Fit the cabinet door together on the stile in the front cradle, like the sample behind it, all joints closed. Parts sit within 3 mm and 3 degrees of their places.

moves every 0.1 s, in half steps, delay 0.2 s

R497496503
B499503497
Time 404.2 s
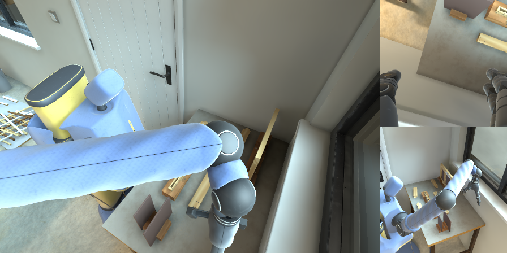C545 R519650292500600500525500597152t500408677i515590678m485590678e408569291

B497512489
B494524478
R498494510 B491536468
B489546459
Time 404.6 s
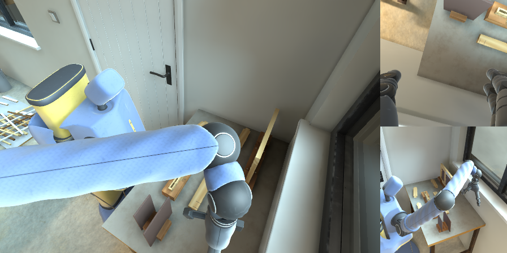C545 R516650292499600501527500596152t500408677i515590678m485590678e405569293

B487554451
B486560446
B485564442
B485565441
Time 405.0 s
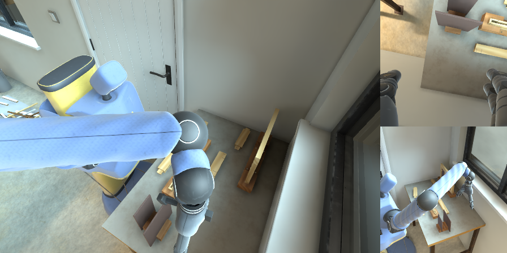C545 R498650299500600500539500592152t500408677i515590678m485590678e390569311

B486563443
B487558448
B487552453
B489543461
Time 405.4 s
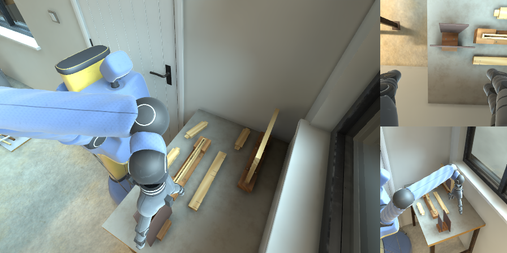C545 R476650309500600500554500584152t500408677i515590678m485590678e372569339

B492532471
B495519483
hold
hold
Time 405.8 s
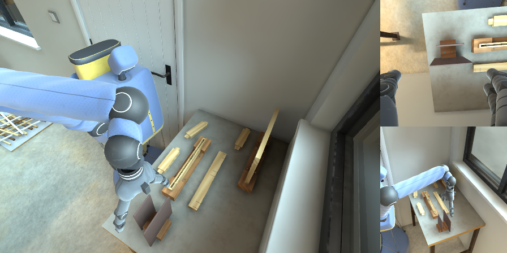C545 R463650318500600500562500578152t500408677i515590678m485590678e362570360

hold
hold
R500494508
R498494504
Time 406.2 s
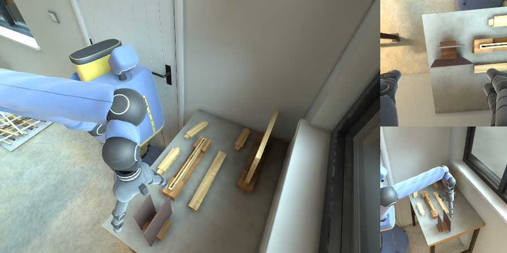C545 R462650317500600501563500578152t500408677i515590678m485590678e361570362

R499492501e500498494
R501484501e502490493
R501476504e502480493
R500470506e500474494
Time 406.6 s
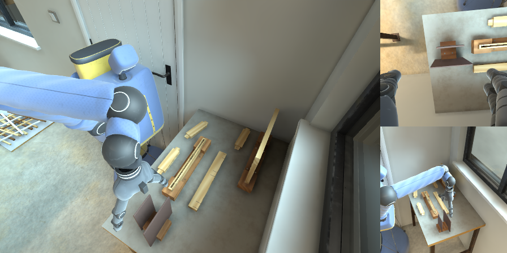C545 R463649317500600500562500578152t500408677i515590678m485590678e361569363

R498462504e500468494
R500456503e500464494
R500452503e502460496
R500446503e503456500
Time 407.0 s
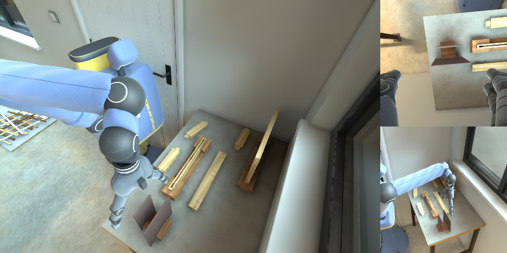C545 R463643318500600500562500578152t500408677i515590678m485590678e361563362

R500444503e504454502
R500446503e504456499
R498452504e503460497
R500456503e500462494
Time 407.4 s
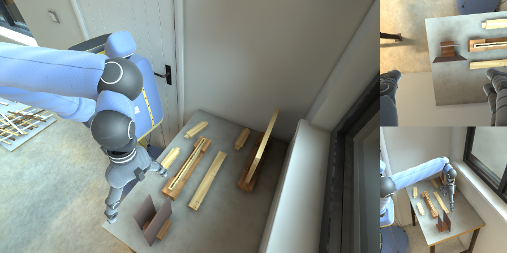C545 R463632317500600500562500578152t500408677i515590678m485590678e361553363

R500454503e502460496
R500456503e500460494
R498456504e500460494
R498452504e500460494
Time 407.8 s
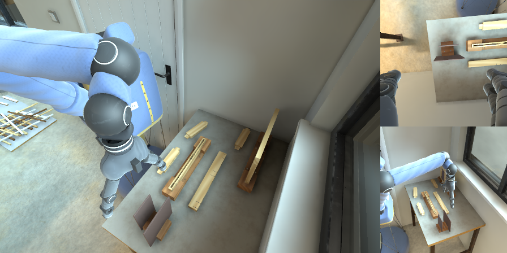C545 R463623317500600500562500578152t500408677i515590678m485590678e361544363

R500454503e500462494
R500454503e502460496
R500456503e502460496
R500454506e500460494
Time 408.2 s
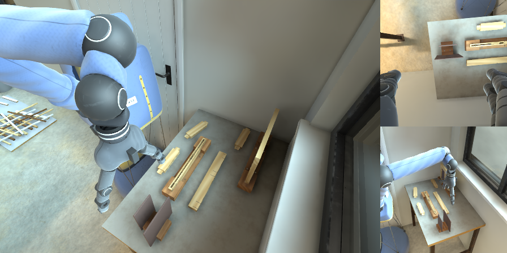C545 R463614317500600500562500578152t500408677i515590678m485590678e361535363

R500454506e500460494
R500454503e502460493
R500452503e502460496
R500454503e502460496
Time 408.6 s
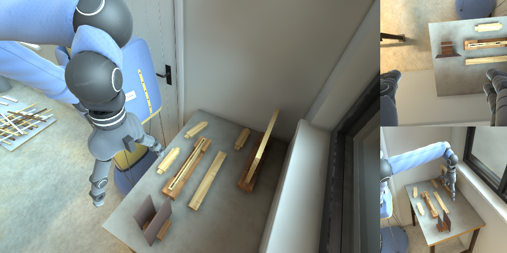C545 R463604317500600500562500578152t500408677i515590678m485590678e361526363

R500454506e502460496
R500456506e500462494
R498456504e500462494
R500452503e502460496
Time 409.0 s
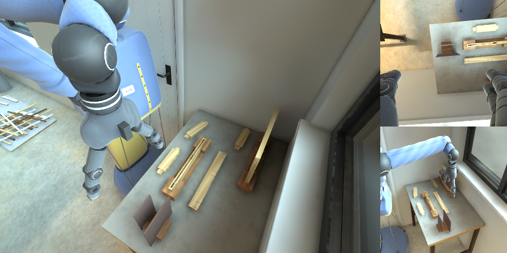C545 R463595318500600500562500578152t500408677i515590678m485590678e361517363

R500454503e503460495
R501454504e503460495
R498456504e500462494
R498454504e502460496
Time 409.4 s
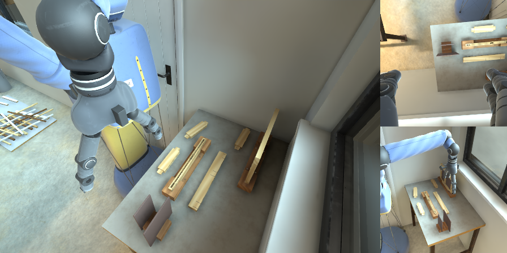C545 R463586317500600500562500578152t500408677i515590678m485590678e361508363

R498452504e502460496
R501456504e502462493
R501458504e502462493
R500454503e502460496
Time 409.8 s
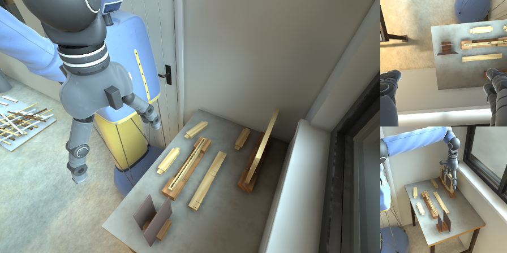C545 R463577317500600500562500578152t500408677i515590678m485590678e361498364

R498454504e500460494
R500452506e502460496
R500452506e502460496
R500454506e502462493
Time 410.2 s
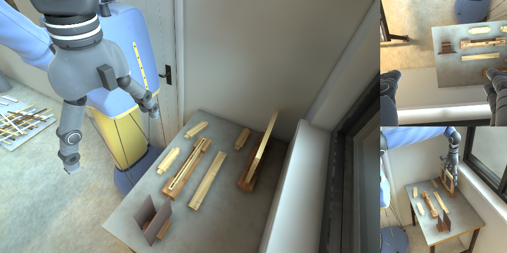C545 R463569317500600500562500578152t500408677i515590678m485590678e361490363

R498456504e502462493
R500456503e502462496
R500456503e502462496
R500460506e500464492
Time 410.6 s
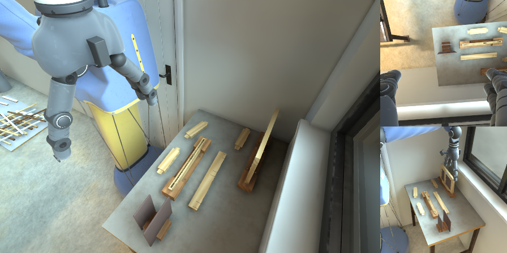C545 R463559317500600500562500578152t500408677i515590678m485590678e361481363

R500466506e498466489
R498472504e498472489
R498480504e500484492
R501486504e503494495
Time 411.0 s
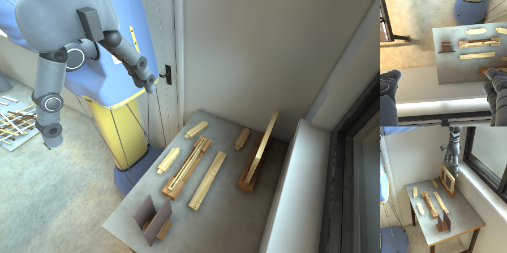C545 R463552317500600500562500578152t500408677i515590678m485590678e361472363

hold
hold
hold
R498494504
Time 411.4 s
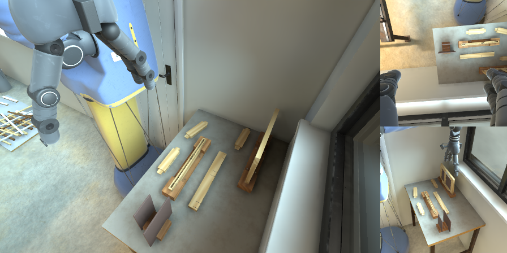C545 R463550317500600500562500578152t500408677i515590678m485590678e361470362

R498486504e502492496
R498472504e500478494
R500458506e500464494
R500448506e503458497
R500442506e507454502
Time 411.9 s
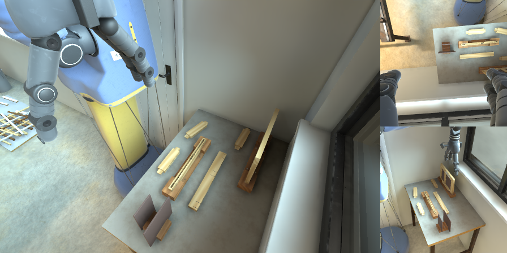C545 R463548317500600500562500578152t500408677i515590678m485590678e361467363

R500446506e504458499
R498452504e503460497
R500458503e502462493
R500456503e503460495
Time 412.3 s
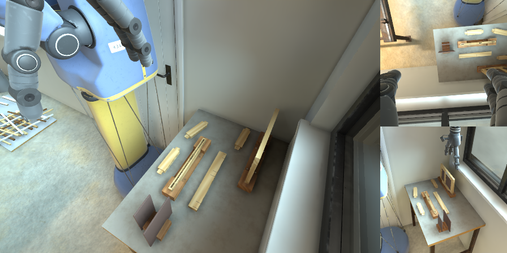C545 R463537318500600500562500578152t500408677i515590678m485590678e361457363

R498452504e503460495
R500452506e502460496
R500454506e502462496
R500458506e503462495
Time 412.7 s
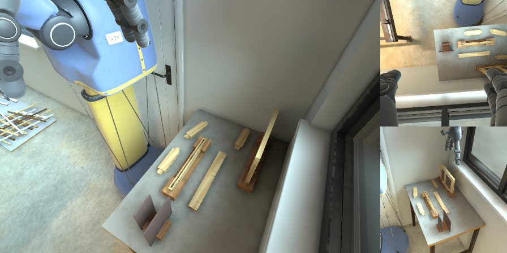C545 R463528317500600500562500578152t500408677i515590678m485590678e361448363

R500462506e499466490
R498474504e498472486
R500488503
hold
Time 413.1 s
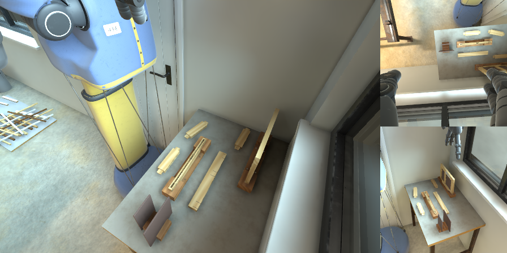C545 R463520317500600500562500578152t500408677i515590678m485590678e361440363

R500496506
hold
hold
R498522491499496499500t500505500i500495500m500495500e499502496
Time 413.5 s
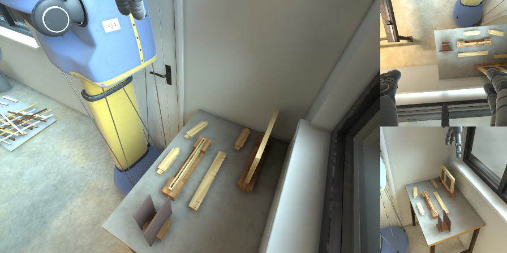C545 R463519317500600500562500578152t500408677i515590678m485590678e361438362

R493552474499490499500t500512500i500488500m500488500e491512484
R488586457497484497500
R487610447496478496500t500510499i500490499m500490499
R486626445496476490500t500508499i500489499m500489499
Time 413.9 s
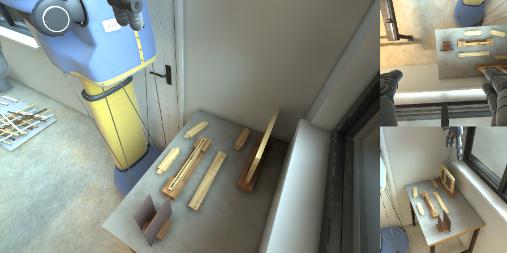C545 R462524315500600500560500580148t500414677i515585679m485585679e360438362

R487628450496476487500t500507500i500489500m500489500
R488632460495476483500t500506500i500488500m500488500
R493634468494476478500t500506500i500487500m500487500
R497636476494476473500t500507500i500488500m500488500e416620422
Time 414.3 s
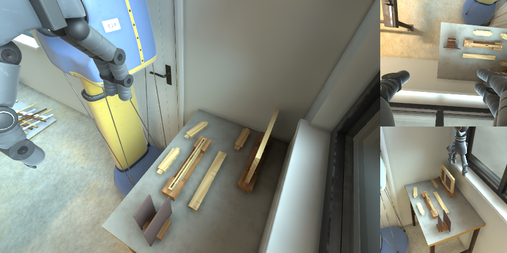C545 R459553301506600499544498590119t500426677i515569678m485569678e349455345

R501636480493478468500t500508500i500488500m500488500e412628429
R508626488495482464500t500509500i500488500m500488500e415608453
R514614495495484461500t500509500i500488500m500488500e417600467
R523604501494488454500t500509500i500488500m500488500e411612470
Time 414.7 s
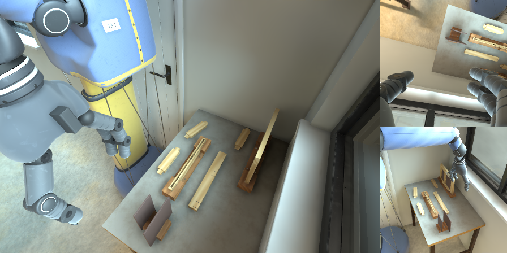C545 R459578296522598498530496595100t500433677i515556678m485556678e338472334

R530602503494492446500t500510500i500495500m500495500e407622474
R534572499495498443500t500509500i500495500m500495500e405628481
R537526493493502444500t500511500i500496500m500496500e402646486
R542482489490504447500t500511500
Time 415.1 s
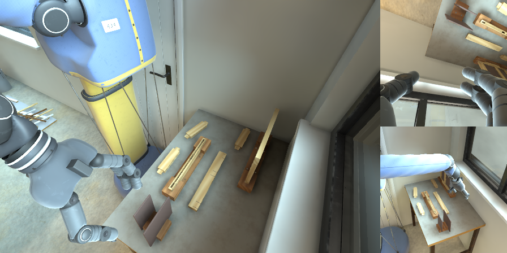C545 R465602295550587498519491598076t500444677i515543678m485543678e322491329

R545452487489506446500t500504500i500496500m500496500
R548434484489508446500t500501500i500499500m500499500
R543442488494508449500t500503500i500498500m500498500e446670503
R540462494498508453500t500510499i500494499m500494499e467640502
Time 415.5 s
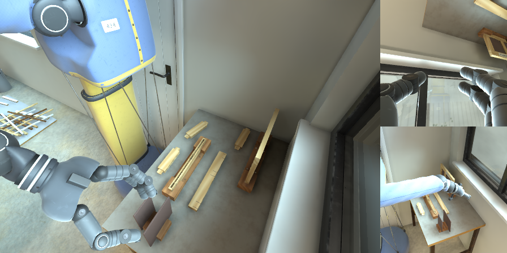C545 R474601292578562492517491598060t500456677i515539678m485539678e304519327

R540478496500508455500t500501500i500501500m500501500
R542484502502508458500t500501500
R545498514506506462500t500498500e509618498
R548508524507506466500e516634499
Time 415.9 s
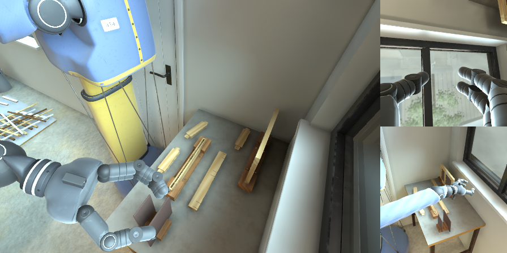C545 R482592289593534486519487597052t500461676i515536678m485536678e297548327

R551514530507504466500e527630500
R551514535509504468500e532620503
R552516542510502472500e539624508
R543510539508500479500e535602509
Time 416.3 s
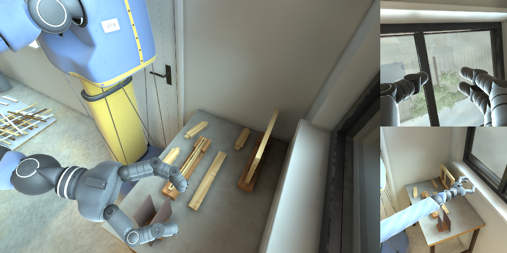C545 R492593292598511484519478596057t500460676i515539678m485539678e301574327

R524502524
R505498509
R498496504499500499500
hold
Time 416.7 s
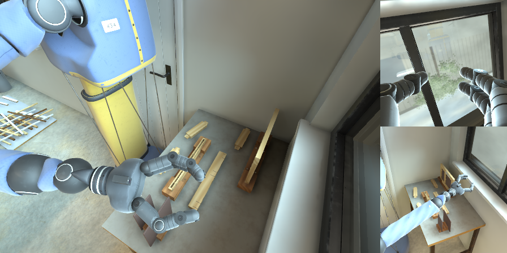C545 R501595298599498483516470594057t500460676i515539678m485539678e308594328

hold
hold
hold
R498496507
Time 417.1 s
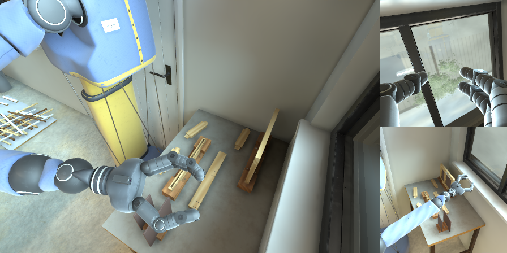C545 R501595299599497483515470594057t500460676i515539678m485539678e308594328

hold
hold
hold
R474486507
R448480514
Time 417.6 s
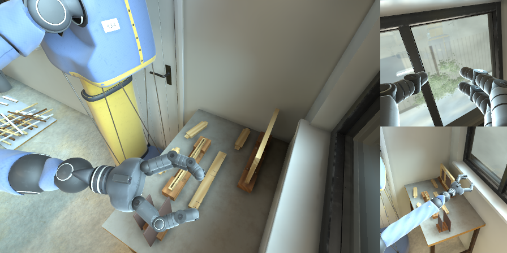C545 R501595299599497483515470594057t500460676i515539678m485539678e307594328

R439488528495492507500
R447510542489484512500
R466540555483472520500
R486572569480464529500
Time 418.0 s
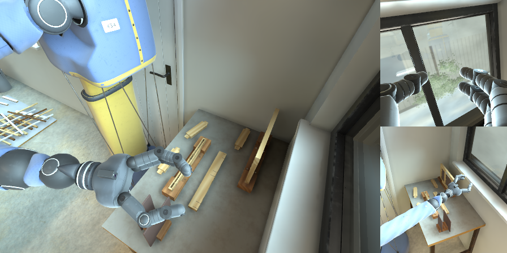C545 R492593301599499485514471595057t500460676i515539678m485539678e300578328

R505590574480460531500
R513594574480460531500
R519592572480462531500
R522584569481466530500
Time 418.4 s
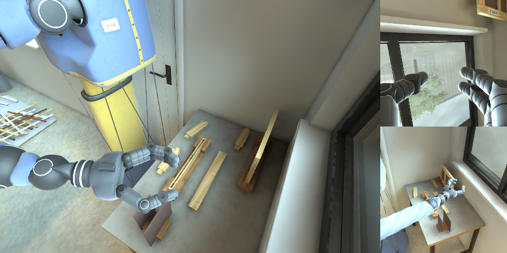C545 R488607315599516506496485599057t500459676i515539678m485539678e298568328

R525580566483470529500
R528580567483472529500
R530580567480472529500
R536584567479472530500
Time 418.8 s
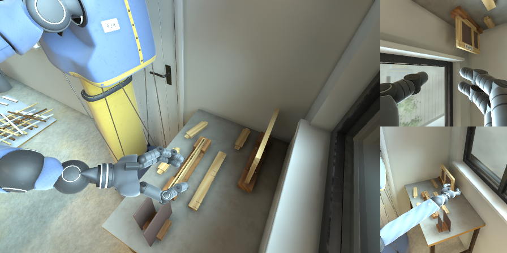C545 R492626329589537525475495597057t500459676i515539678m485539678e307587326

R539588570478472533500
R541592573477472534500
R545596577473472535500
R548600578471472537500
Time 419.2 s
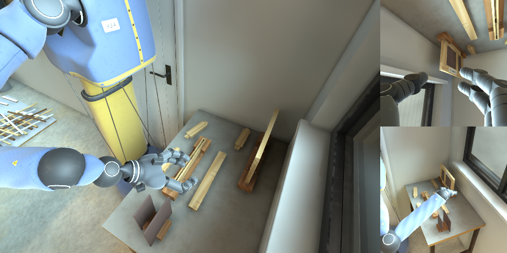C545 R499645343574558535456501590057t500459676i515539678m485539678e328603321

R551600578471474537500
R551600575470476535500
R551600572467476535500
R549596569467478532500
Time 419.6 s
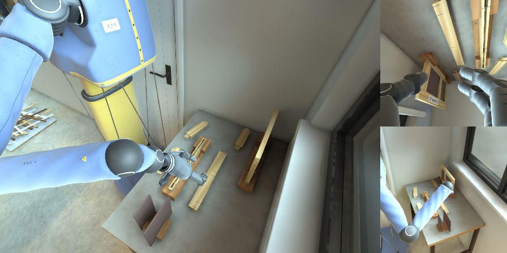C545 R509667358550579535438504579057t500459676i515539678m485539678e360615318

R548592565469480531500e670514525
R544590560469480531500e669484520
R544594555467480529500e676454519
R541598552467480529500e677444529
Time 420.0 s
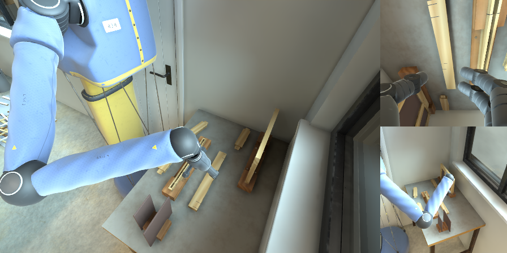C545 R519689371526594523425504566057t500459676i515539678m485539678e395621321

R528588537473484524500e644448529
R515570519479488516500e604452523
R503538506488494508500e552470510
hold
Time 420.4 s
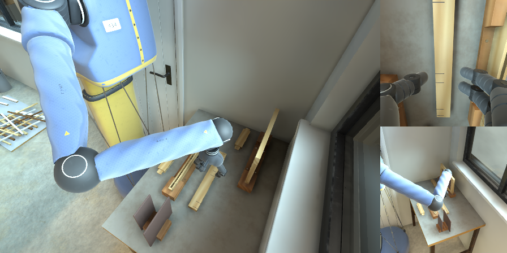C545 R526710381504600505416501554057t500460676i515539678m485539678e430611326

R497498503
hold
hold
hold
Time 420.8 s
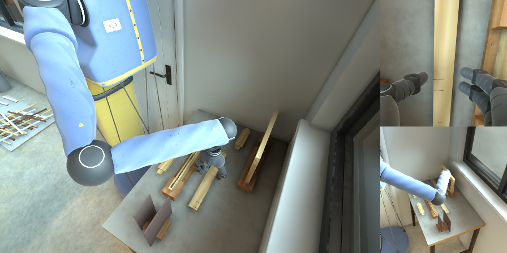C545 R526715381500600500414500551057t500459676i515539678m485539678e436607327

R501498504
R501500504
hold
hold
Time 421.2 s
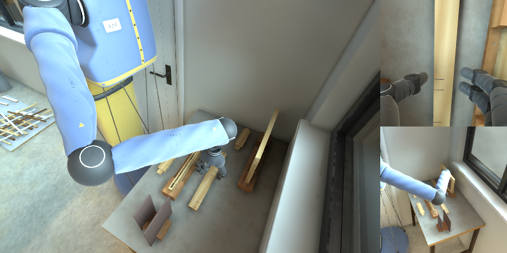C545 R527715381500600500414500551057t500459676i515539678m485539678e437607327

R500496503
hold
R500504503e501496499
R500522503500498500500e510486499
R500534503500496500500e514480498
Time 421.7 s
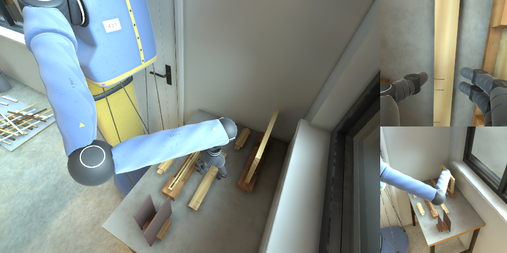C545 R527715381500600500414500551057t500459676i515539678m485539678e437607327

R500538503e516478499
R500528503e513482499
hold
hold
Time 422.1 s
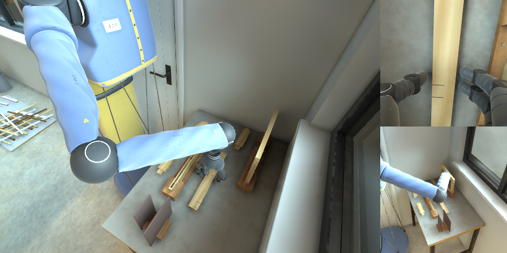C545 R527723381500600500413500550057t500459676i515539678m485539678e440604327

hold
hold
R500498503
hold
